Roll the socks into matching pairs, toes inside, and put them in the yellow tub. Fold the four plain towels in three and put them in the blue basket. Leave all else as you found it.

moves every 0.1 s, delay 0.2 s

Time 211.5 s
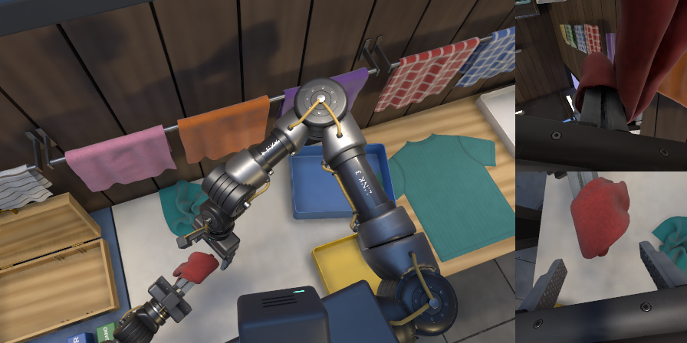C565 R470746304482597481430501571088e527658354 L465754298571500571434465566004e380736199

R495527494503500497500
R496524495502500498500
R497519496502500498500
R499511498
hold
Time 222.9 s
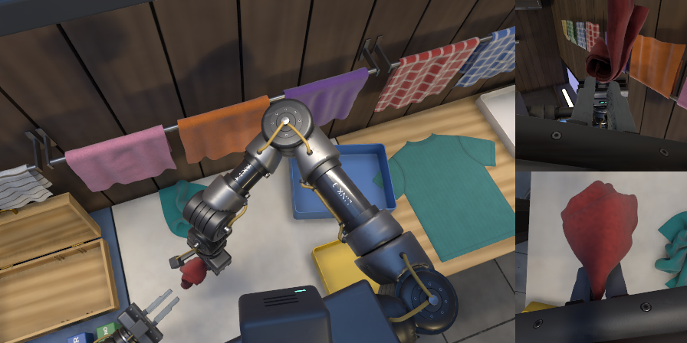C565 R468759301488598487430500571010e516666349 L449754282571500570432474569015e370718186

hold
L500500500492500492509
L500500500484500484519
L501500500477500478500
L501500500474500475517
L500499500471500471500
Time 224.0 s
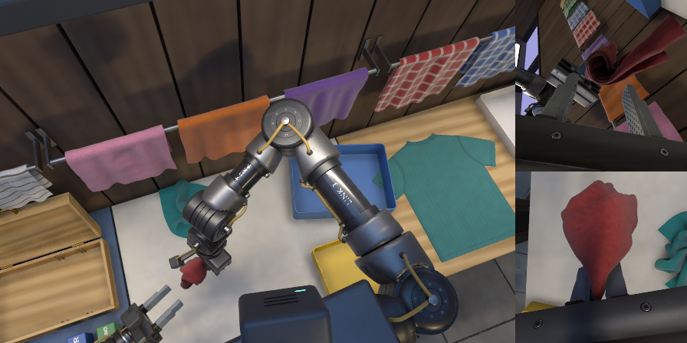C565 R468759301488598487430500571010e516666349 L449754282571500571442556558054e371718185

L501500500461500461500
L501500500461500461510e499500501
L500500500461500460500
L500500500461500461503
L500500500462500462500
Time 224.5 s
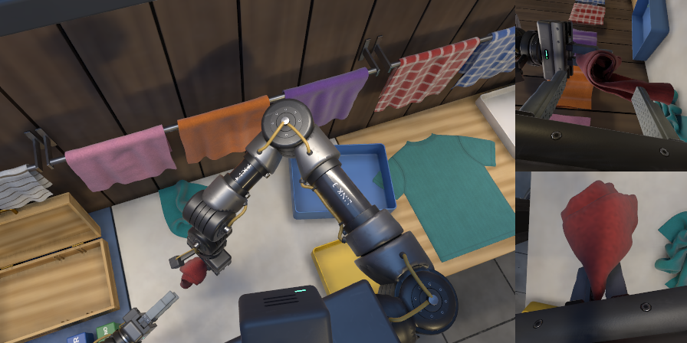C565 R468759301488598487430500571010e516666349 L449754282571500570497600502083e371719185

L501500500463500464500
L500500500465500465500
L500499500467500467500
L500500500470500470500
L500500500472500473500
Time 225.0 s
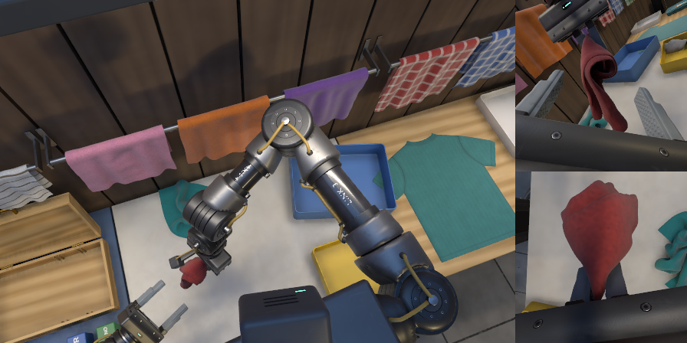C565 R468759301488598487430500571010e516666349 L449754282571500570554564445086e371719185

L500500500475500476500
L500500500479500479500
L501500500488500488500
hold
hold
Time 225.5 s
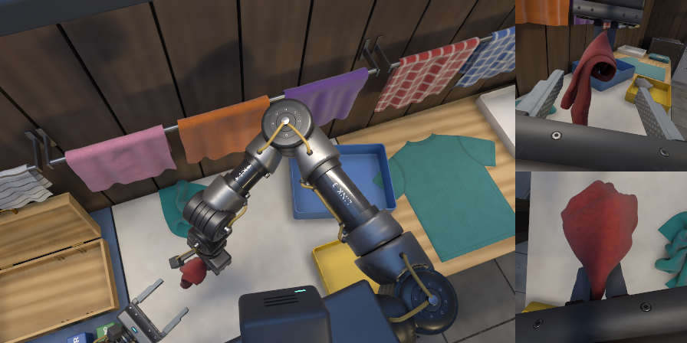C565 R468759301488598487430500571010e516666349 L449754282571500570570500429086e372719184

L500500500500500500500
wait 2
L502499503499500498500
L504499506497500497500
L506499510495500495500
L508499512493500494500
L510498514493500493500
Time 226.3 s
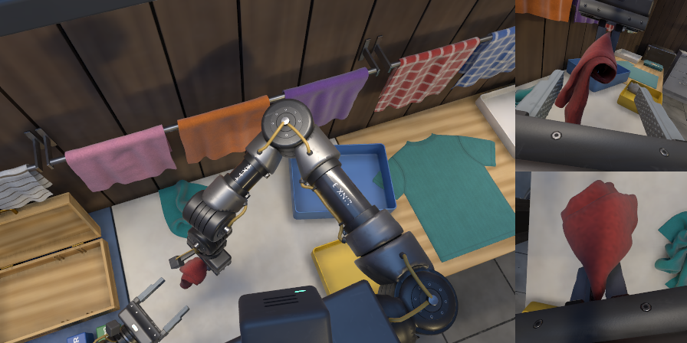C565 R468759301488598487430500571010e516666349 L449753283571500570570495429086e372721185

L510498515493500493500
L510499514495500494500
L510500513496500496500
L510500512
L511499511
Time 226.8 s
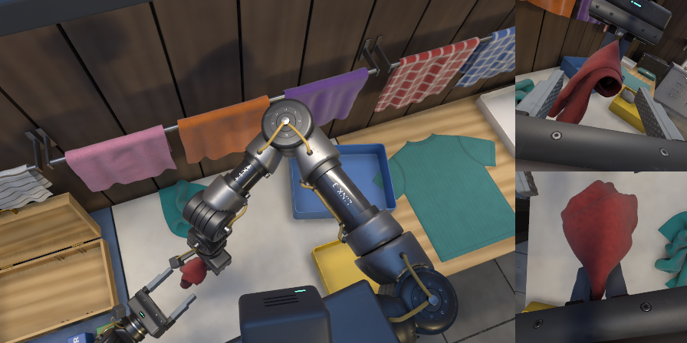C565 R468759301488598487430500571010e516666349 L454753290571500570569478431086e376729190

L511500510
L511500510e505510511
L510500510e505509511
L510500509e505509509
L508500508e505508507
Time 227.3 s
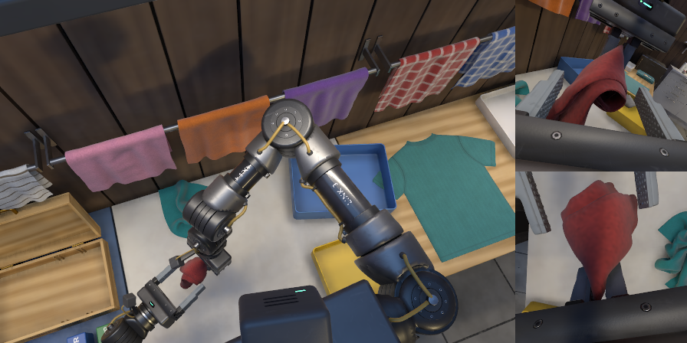C565 R468759301488598487430500571010e516666349 L460753296571500570568477431086e379734195

L506500505e504506505
L504500503e502503503
L502500501
hold
hold
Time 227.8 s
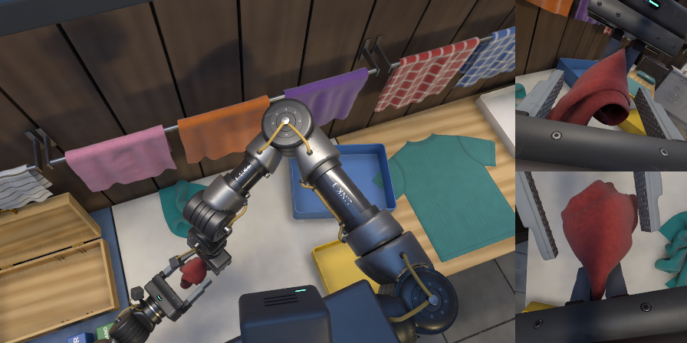C565 R468759301488598487430500571010e516666349 L463753299571500570569477431086e381737198

L500500500500500500495
hold
L500500499
L500500499500500500505
L500500499500500500505
L501500500500500500505
L501500500500500500505
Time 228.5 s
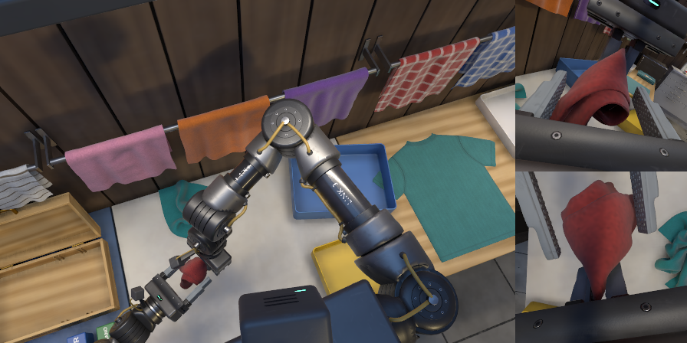C565 R468759301488598487430500571010e516666349 L463753299571500570569477431076e380737197

L501500500500500500505
L500500500500500500505
hold
L500500500500500500495
L501499499
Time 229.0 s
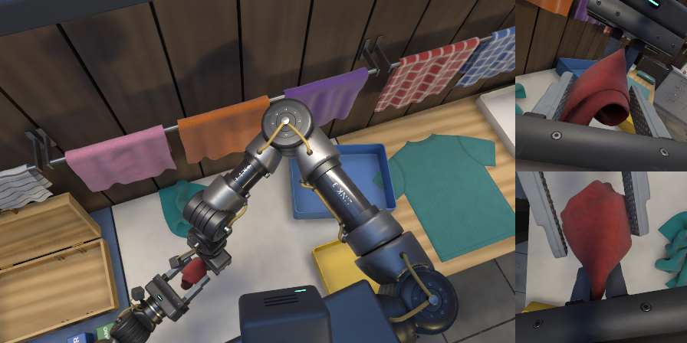C565 R468759301488598487430500571010e516666349 L463753299571500570569477431066e381737197

L501499499500500500495
hold
L500500500500500500495
hold
L500500500500500500497
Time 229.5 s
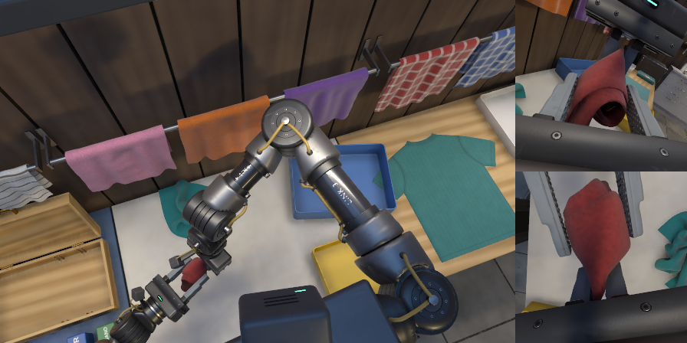C565 R468759301487598487430500571010e516666349 L463753298571500570569477431051e381737197

hold
hold
L501500500
L501500500500500500495
hold
L501500499500500500495
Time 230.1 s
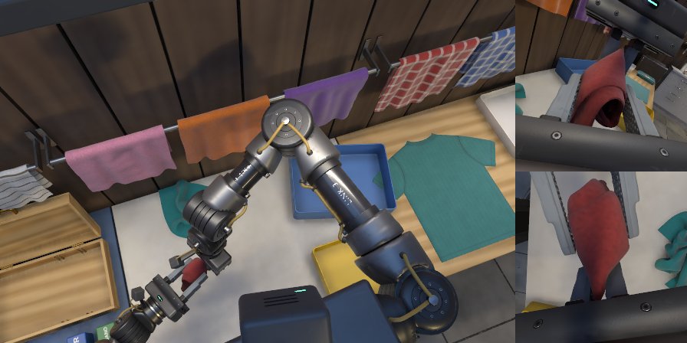C565 R468759301487598487430500571010e516666349 L463753298571500570569477431048e381737197

hold
L501500499500500500495
hold
L501500500500500500495
hold
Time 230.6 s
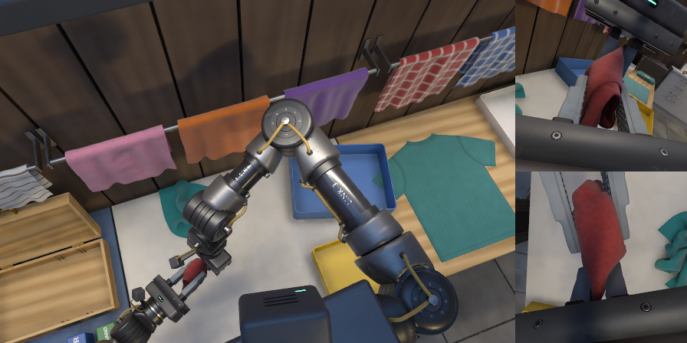C565 R468759301488598487430500571010e516666349 L463753298571500570569477431033e381737197

L500500500500500500495
hold
L500500500500500500495
hold
L500500500500500501495
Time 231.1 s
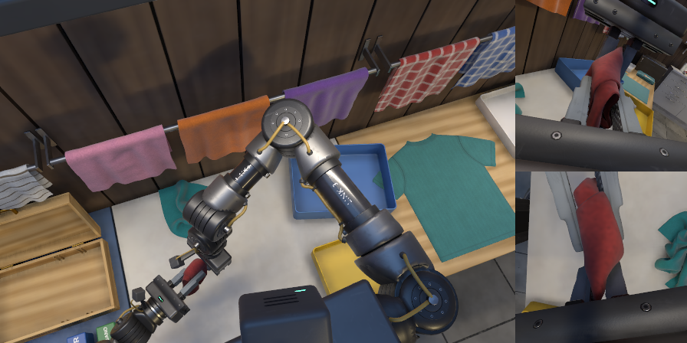C565 R468759301488598487430500571010e516666349 L463753298571500570568477431023e381737197

hold
hold
L500500500500500500495
hold
L501500500
hold
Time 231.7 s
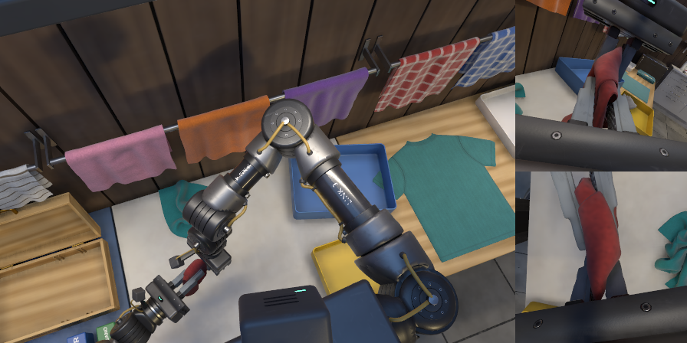C565 R468759301488598487430500571010e516666349 L463753298571500570568477431015e381737197

L501500500500499500495
hold
L500500500500500500505
hold
hold
hold
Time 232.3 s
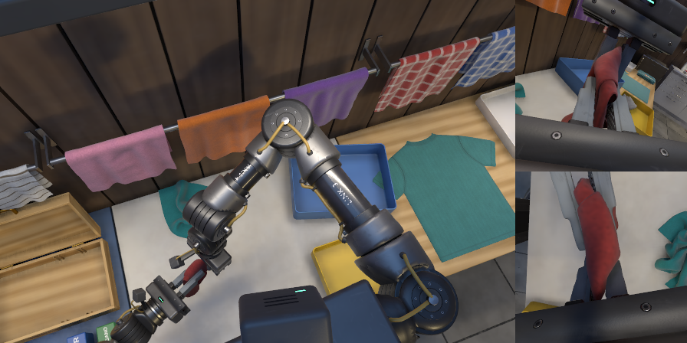C565 R468759301488598487430500571010e516666349 L464753298571500570569477431014e381737197

R500499500500500500514
hold
R501499500500500500523
L501500500500500500505
R501500501500500500517 L501499500
hold
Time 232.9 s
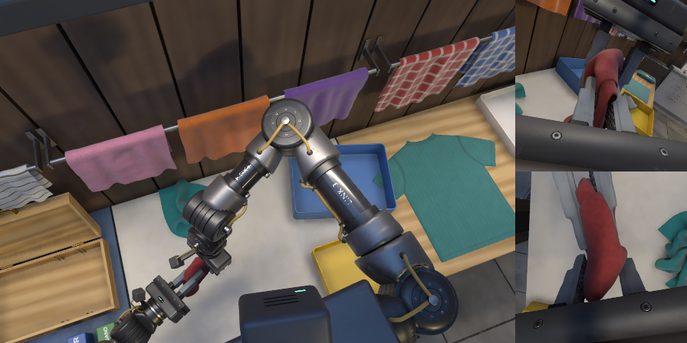C565 R468758301488598487430500571033e516666349 L463753298571500570569477431014e381737197

hold
R500499500 L500500500
R500499500500500500513
R502496502499500501500
R503492503498500502511
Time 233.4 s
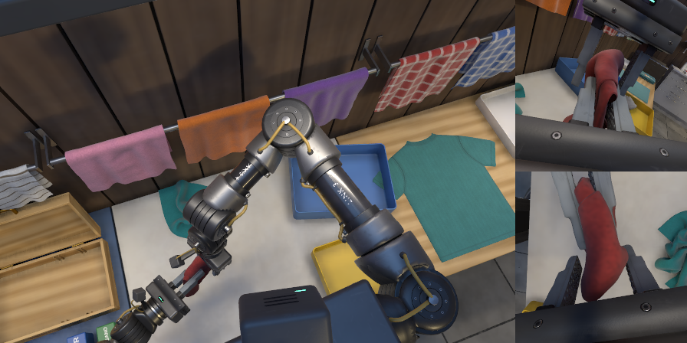C565 R468758301488598487430500571063e517666349 L464753298571500570569477431014e381737197

R506486506497500504500 L501500500500500501500
R508482507495500505506 L501500500501500503500
R509480509494500506500e533489515 L501500500501500506500
R509480509494500506500e533491514 L501500500502500509500
R509481509494500506500 L501501499502500511500
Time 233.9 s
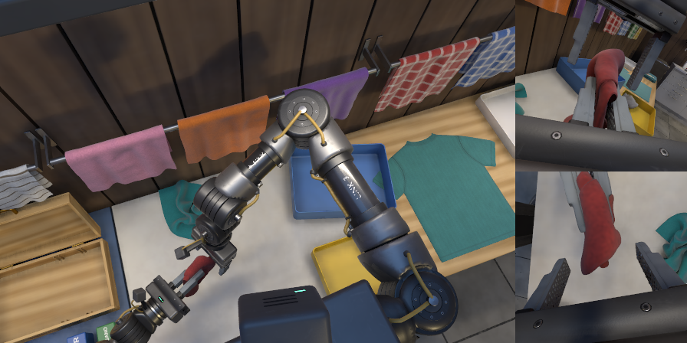C565 R471751304481596481430500571080e527663355 L464753298571502570569481431014e380737197

R510482509493500506504 L501501499502501512500
R511485509493500507500 L501502499502501512500
R511485509493500507500 L501501500502501512500
R510487508494500506500 L501500500502501510500
R508489507495500505500 L500500500502501507500
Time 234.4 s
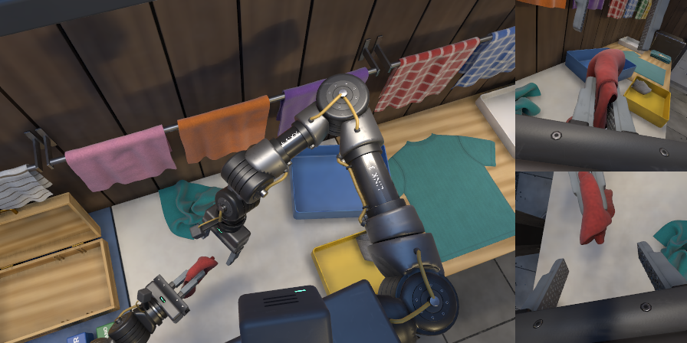C565 R476743309470591471430500571084e546662361 L464754297570514570571497429014e378734199

R504494504 L500501499501501504500
L500500499
hold
hold
hold
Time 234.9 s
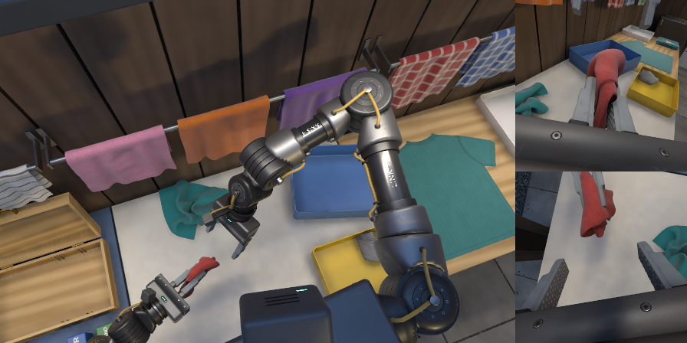C565 R478740311466588467430500571084e554663363 L464754297570518569570503429014e377734199

hold
hold
hold
hold
hold
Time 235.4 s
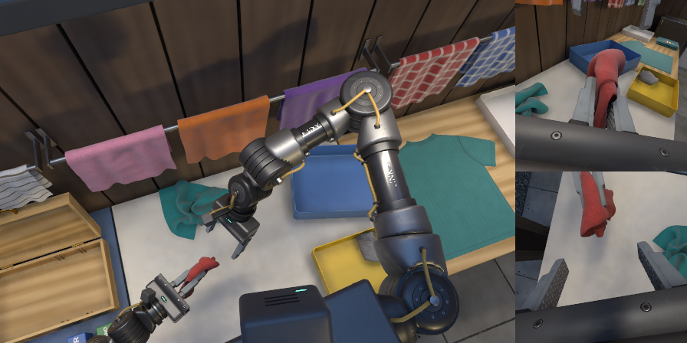C565 R478740311466588467430500571084e554663363 L464754297570518569570503429014e377734199

L500500500501501504500
L500500500503501508500
L500500500505502513500
L500500500506504516500
L500500500506505518500
L500500500506505518500
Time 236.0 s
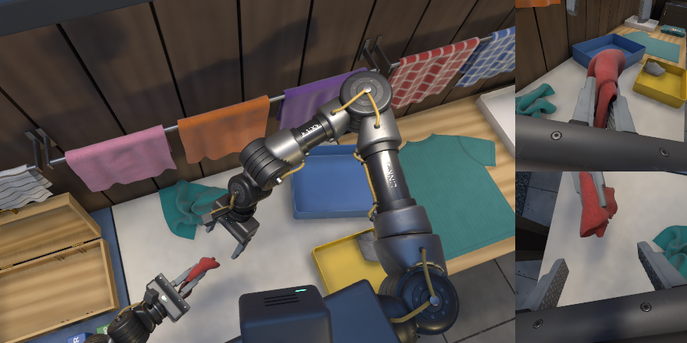C565 R478740311466588467430500571084e554663363 L464754297569523569567515428014e377733200

L500500500505504515500
L500499500504504511500
L500500499502502506500
L500499500501501503500
hold
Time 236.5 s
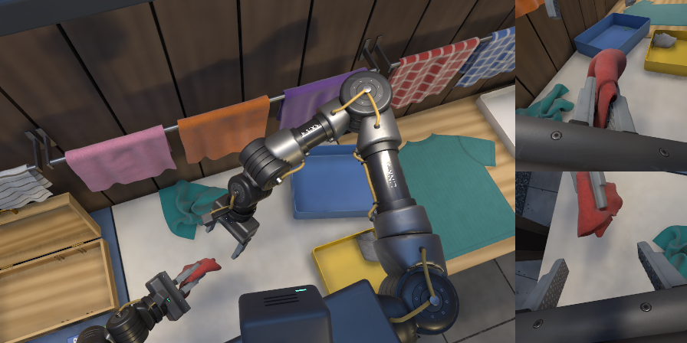C565 R478740311466588467430500571084e554663363 L464754297567534566555537425014e374731205

hold
hold
L500500500508504507500
L500500500516508515500
L500500499522511522500
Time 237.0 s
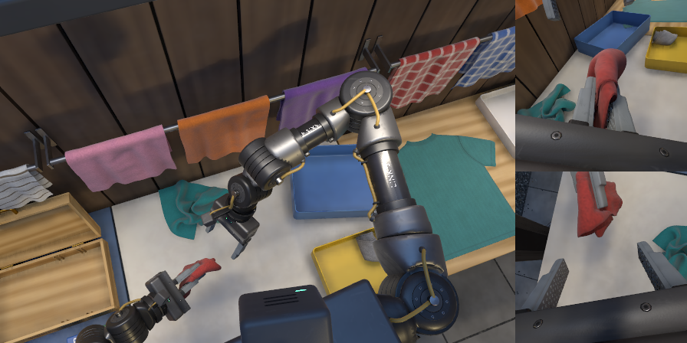C565 R478740311466588467430500571084e554663363 L464753297567535566554539425014e374731206

L500500499526513526500
L501500500529515529500
L501500501531516531500
L500500500532517532500
L500500500532517532500
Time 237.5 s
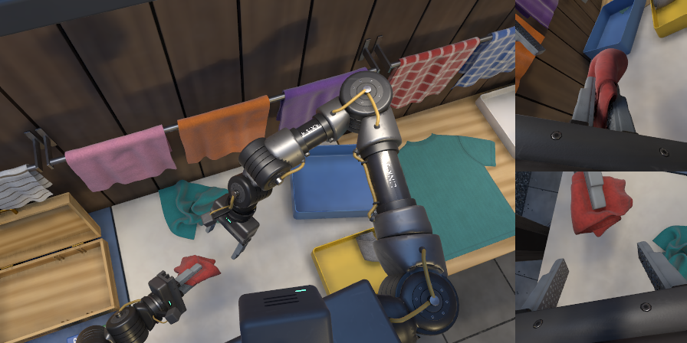C565 R478740311466588467430500571084e554663363 L464754297567534566513582444014e375732205

L500500500531516531500
L500500500529515529500e499501500
L500499500525513525500
L500499500520510520500
R500499500 L500500500513506512500
